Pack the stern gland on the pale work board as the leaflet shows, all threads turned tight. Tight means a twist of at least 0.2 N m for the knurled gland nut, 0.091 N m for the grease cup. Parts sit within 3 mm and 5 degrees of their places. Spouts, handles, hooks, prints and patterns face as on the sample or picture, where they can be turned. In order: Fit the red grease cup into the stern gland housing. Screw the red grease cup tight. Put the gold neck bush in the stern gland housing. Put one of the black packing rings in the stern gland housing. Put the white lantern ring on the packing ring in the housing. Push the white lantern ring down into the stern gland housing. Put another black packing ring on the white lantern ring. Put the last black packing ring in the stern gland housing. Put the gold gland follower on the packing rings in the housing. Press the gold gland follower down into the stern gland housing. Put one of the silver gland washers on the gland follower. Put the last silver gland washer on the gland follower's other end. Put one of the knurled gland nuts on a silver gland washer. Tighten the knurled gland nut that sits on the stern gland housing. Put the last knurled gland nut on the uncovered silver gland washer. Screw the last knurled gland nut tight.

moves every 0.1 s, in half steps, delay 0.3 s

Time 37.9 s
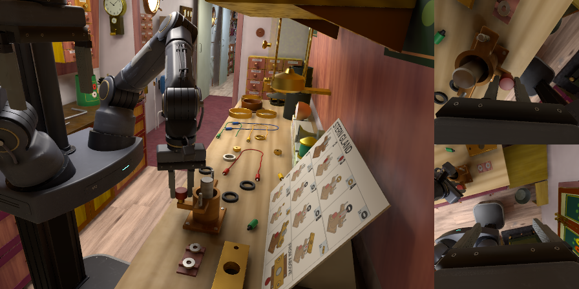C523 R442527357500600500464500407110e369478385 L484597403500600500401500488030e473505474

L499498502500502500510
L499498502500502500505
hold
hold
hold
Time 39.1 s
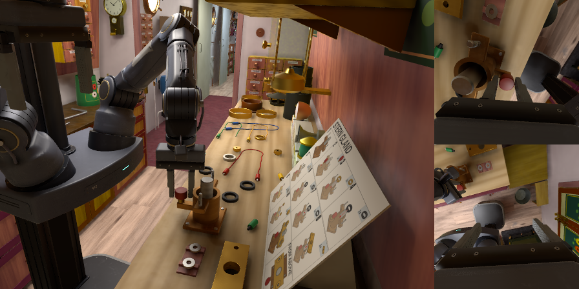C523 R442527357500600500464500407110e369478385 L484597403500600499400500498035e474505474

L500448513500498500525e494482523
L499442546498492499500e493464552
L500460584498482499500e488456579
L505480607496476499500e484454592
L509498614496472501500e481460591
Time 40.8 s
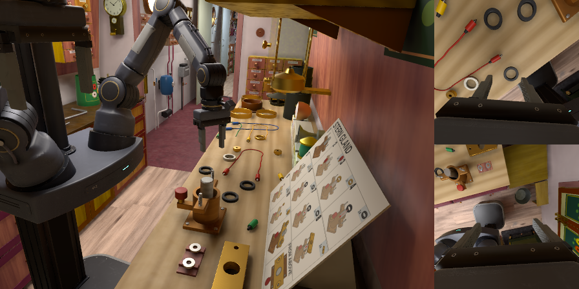C523 R442527358500600500464500407110e369479385 L505591470506600492419500441060e459488524

L559506601499472496500
L559508601499472496500
L559508601499470496500
L559508599498470494500
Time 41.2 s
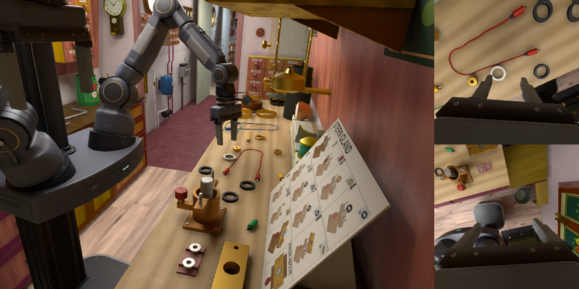C523 R442527358500600500464500407110e369479385 L517593490509599491433499426060e458489530

L557508600498472494500
L557508602499472496500
L559506599499470496500e523530529
L559506599498470494500
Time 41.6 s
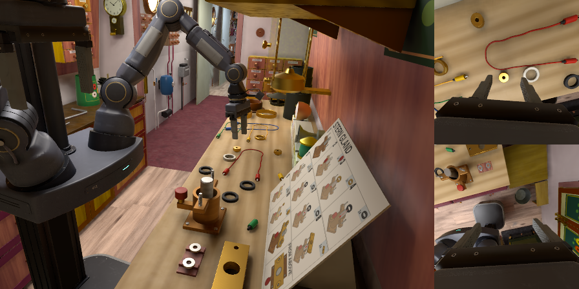C523 R442527358500600500464500407110e369479385 L530595511514599492450500413060e461492534

L560508603498470494500
L557508600499472496500
L547506582499476496500
L535502561501482496500
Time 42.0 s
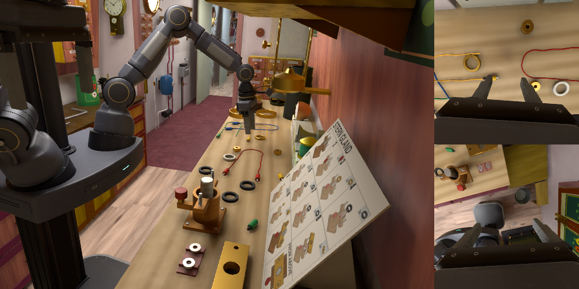C523 R442527358500600500464500407110e369478385 L542596532518598494469500405060e466499540

L518500532
hold
hold
hold
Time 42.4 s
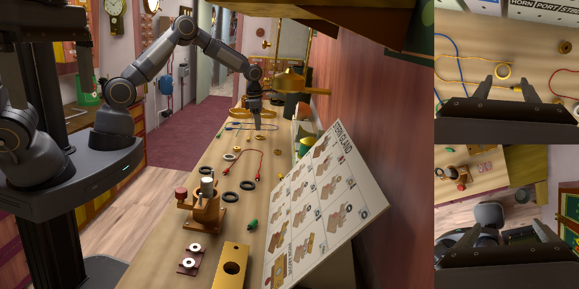C523 R442527358500600500464500407110e369478385 L552598548521598497484500401060e470505543

hold
hold
L498498499
hold
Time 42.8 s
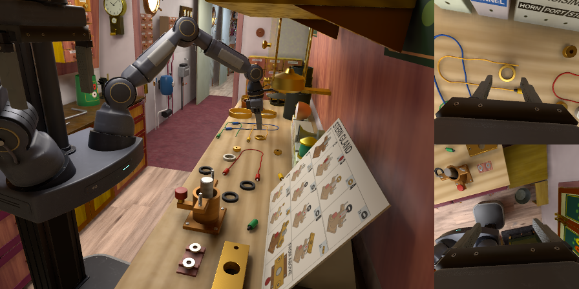C523 R442527358500600500464500407110e369478385 L552598548521598497484500401060e470505543

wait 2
L499518498
L503538497
L505550496
L506544498
L504534499
L504522499
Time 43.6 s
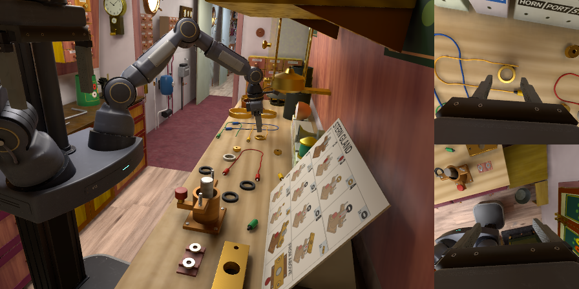C523 R442527358500600500464500407110e369478385 L553603548521598497484500401060e473508543

hold
L498502499
hold
L498498499500498500481
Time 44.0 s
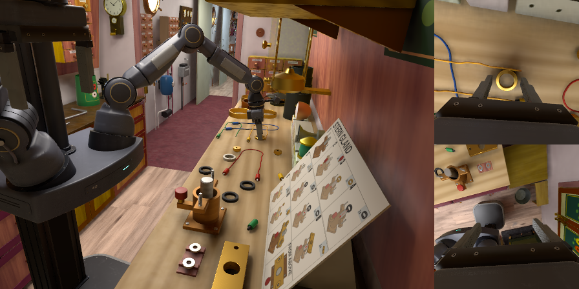C523 R442527358500600500464500407110e369478385 L554610547521598497484500401060e475511543

hold
hold
hold
hold
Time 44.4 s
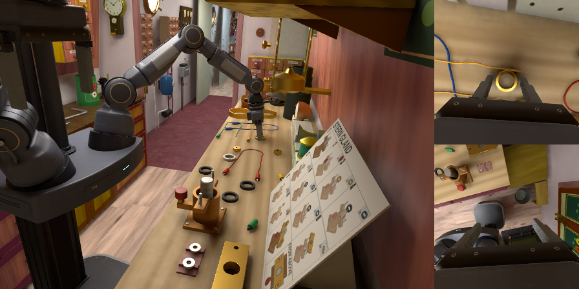C523 R442527358500600500464500407110e369478385 L554610547521598497485500401060e475511543

hold
hold
hold
L493472496
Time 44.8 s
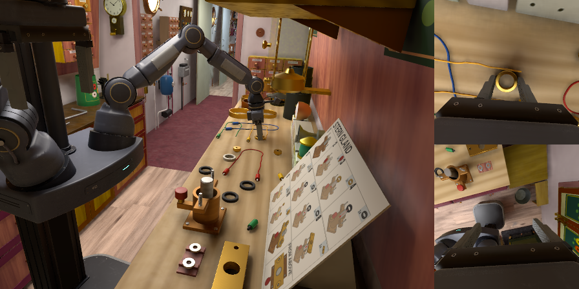C523 R442527358500600500464500407110e369478385 L554610547521598497485500401046e475511543

L485450486
L462446457
L440460430
L429470415
L429474408
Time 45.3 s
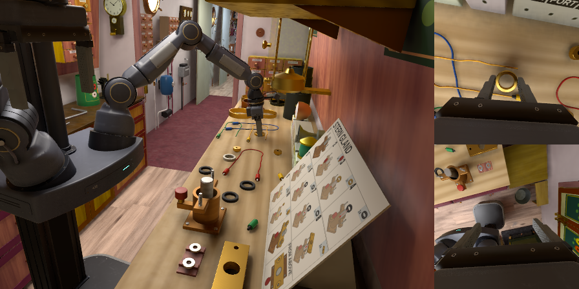C523 R442527358500600500464500407110e369478385 L550603544521598497485500401046e471505541

L434478403
L438478402
L445478397
L450478394
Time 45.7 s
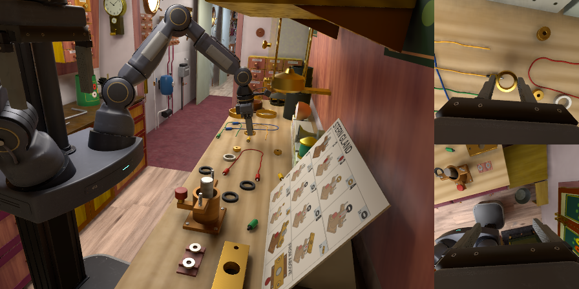C523 R442527358500600500464500407110e369478385 L537598525521598497485501401046e462493534

L456478392
L460478393
L466478393
L469478388e504494470
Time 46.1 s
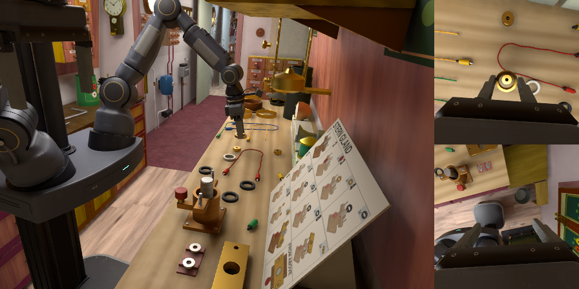C523 R442527358500600500464500407110e369478385 L526594503521598497485501401046e457487527

L472478391
L472478391
L472478390
L471478388
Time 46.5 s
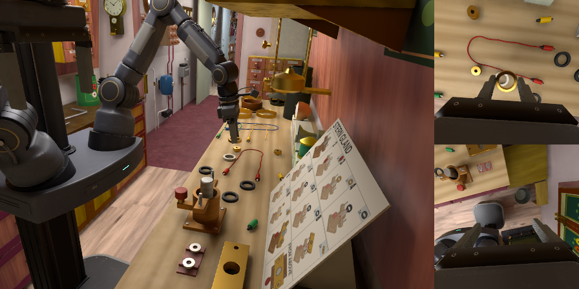C523 R442527358500600500464500407110e369478385 L520589481521598497485501401046e457486520

L472478391
L472476390
L472478390
L469478388
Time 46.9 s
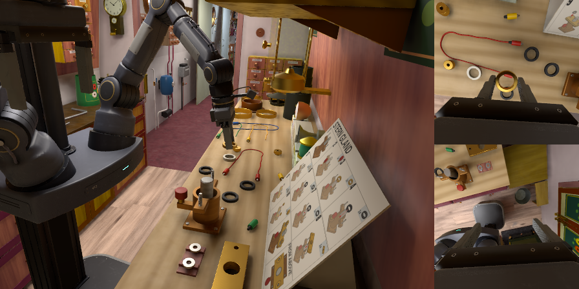C523 R442527358500600500464500407110e369478385 L515585458521598497485501401046e459486510

L470478392
L472478391
L472478390
L472478390
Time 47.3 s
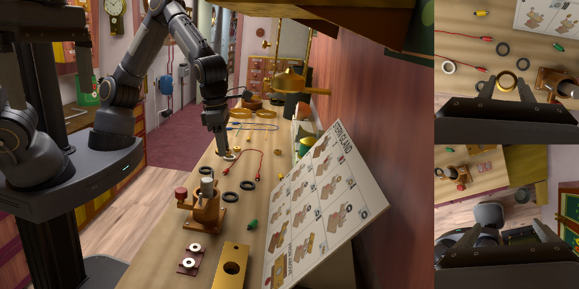C523 R442527358500600500464500407110e369478385 L509581435521598498485501401046e461487496

L472476390
L473480395e503530426
L478498419
L485516450
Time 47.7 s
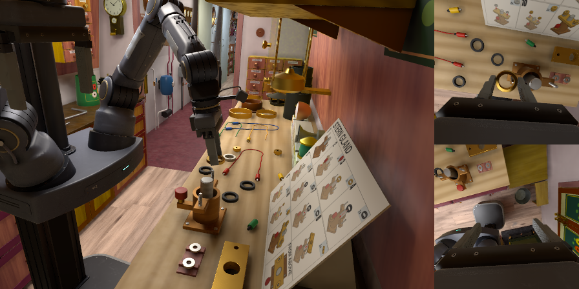C523 R442527358500600500464500407110e369478385 L503577412521598498485501401046e462491481

L494514479
hold
hold
hold
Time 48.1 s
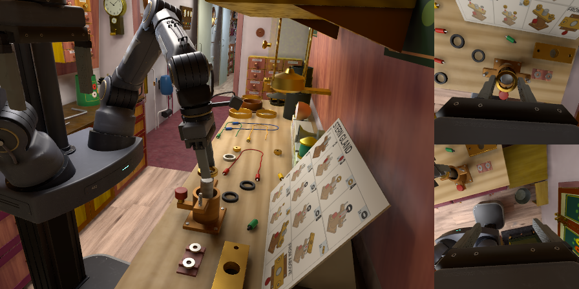C523 R442527357500600500464500407110e369478385 L500578399521598497485501401046e462496471

hold
hold
L499500504
L500500506
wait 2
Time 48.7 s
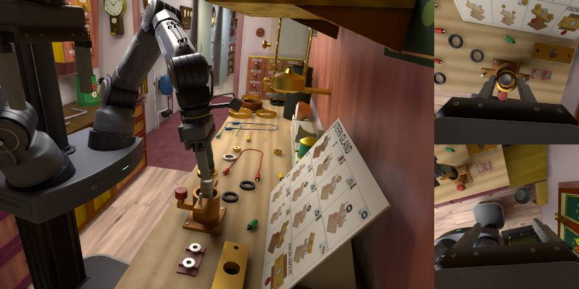C523 R442527357500600500464500407110e369478385 L500578399521598497485500401046e462496471

hold
L497506505
L497516505
L499526504
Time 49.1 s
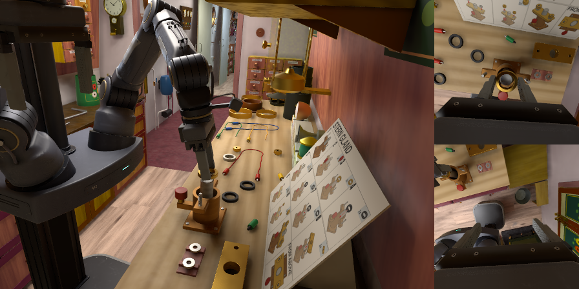C523 R442527357500600500464500407110e369478385 L500578400521598497485500401046e462496471

L499530502
L499532502
L499532502
L499530502
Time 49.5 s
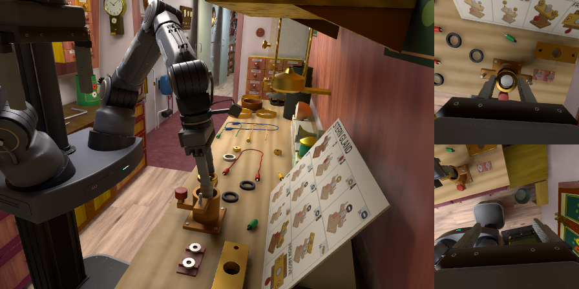C523 R442527357500600500464500407110e369478385 L500583400521598497485500401046e463497470

L499526502
L499516502
hold
hold
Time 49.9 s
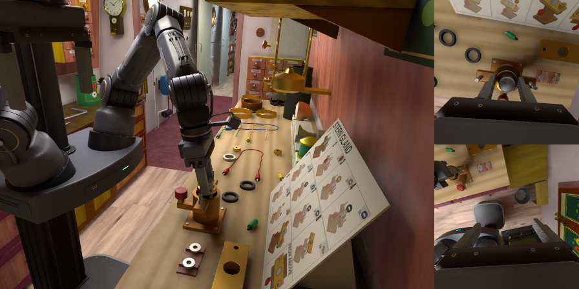C523 R442527357500600500464500407110e369478385 L500590400521598497485500401046e464499469

hold
L499498502500500500514
hold
hold
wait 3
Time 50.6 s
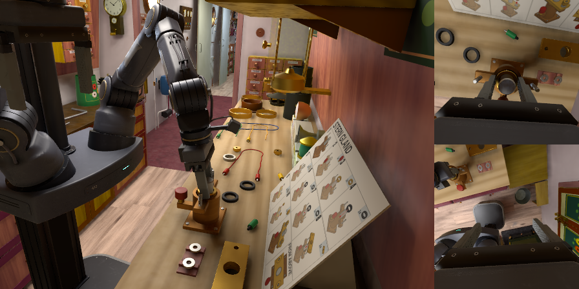C523 R442527357500600500464500407110e369478385 L500591400521598497485500401052e464499468

hold
hold
L495476506
L488458510500502500500
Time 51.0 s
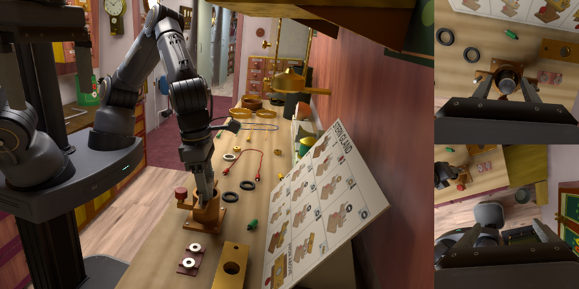C523 R442527357500600500464500407110e369478385 L500591400521598497485500401060e464499468

L460460526499510502500
L436482550502520506500
L441502576502526508500
L463514594503526510500
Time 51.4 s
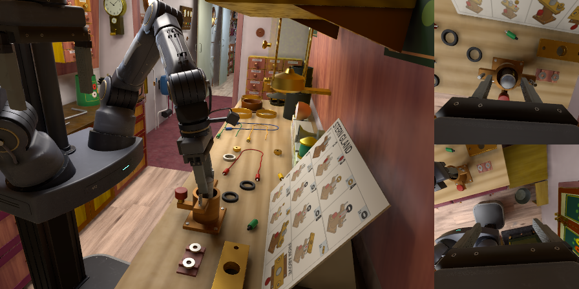C523 R442527357500600500464500407110e369478385 L497585402520598497482500402060e462495472

L493522602503526510500
L510524603503526510500e519494580
L518524603505526509500e520498575
L519524605505526509500
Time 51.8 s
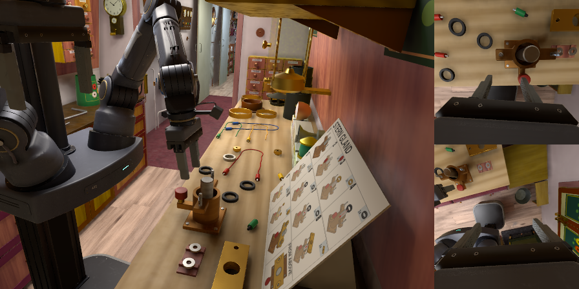C523 R442527358500600500464500407110e369478385 L489587420514599495464500407060e461489487

L519522605504526507500
L517524606504526507500
L519524605506526507500
L517522601507526508500
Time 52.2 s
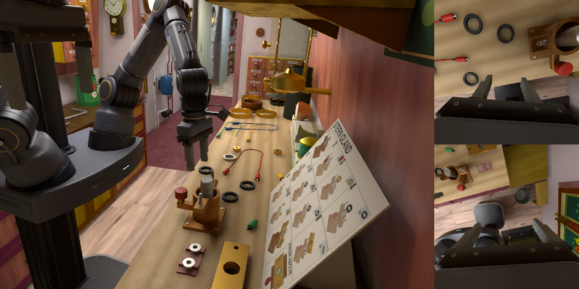C523 R442527358500600500464500407110e369478385 L493592441507600496448500415060e464488502

L514518581506520507500
L510512562503516503500
L504506534502508501500
hold
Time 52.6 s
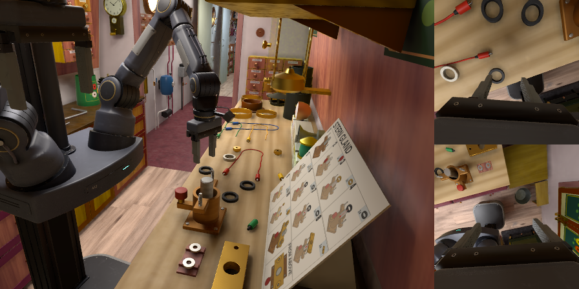C523 R442527358500600500464500407110e369478385 L496597460501600499434500425060e464489513

hold
hold
hold
hold
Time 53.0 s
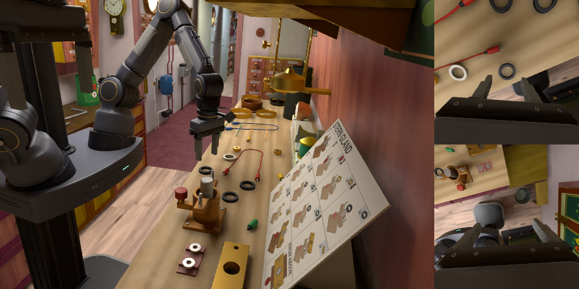C523 R442527358500600500464500407110e369478385 L497598465500600500431500428060e464489515

L499500498
hold
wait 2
L496520501
L494540502
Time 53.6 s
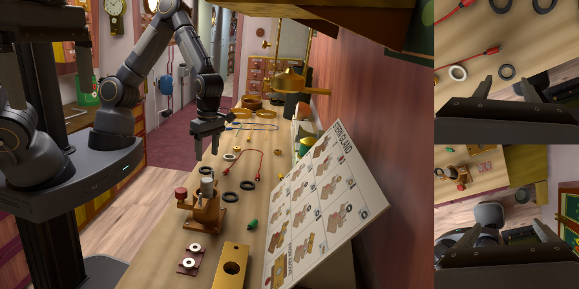C523 R442527358500600500464500407110e369478385 L497598464500600500431500428060e464489515

L494550502
L499544502
L498534501
L498524501
